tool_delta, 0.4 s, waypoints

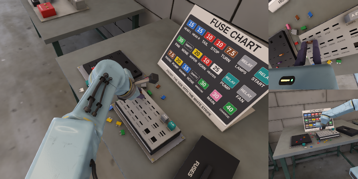R 31 495 377, 51 80 32, 36 14 -92, 17. Base. Camera 585, 1 78 63, 100 -2 0

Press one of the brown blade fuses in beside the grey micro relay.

R522561515507540477491 B500500500
